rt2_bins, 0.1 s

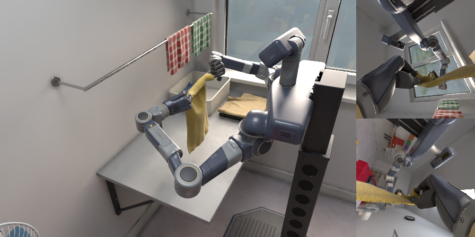R 405 -93 1197, 22 97 -6, -94 23 26, 0, tips 17 39 124, 17 54 125, 6 45 63, -10 43 56, -22 42 51. L 408 118 1198, 19 -98 -5, 94 20 -27, 0, tips 17 -38 126, 16 -53 126, 7 -45 63, -10 -43 56, -22 -42 51. Base. Camera -117 1044 1808, 44 -70 -56, -87 -49 -7

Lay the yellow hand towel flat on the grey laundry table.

0 128 128 127 128 114 128 255 128 128 128 128 128 128 128 128 128 128 128 128 128 128 128 127 128 127 128 114 128 255 128 128 128 128 128 128 128 128 128 128 128 128 128 128 128 128 128 128
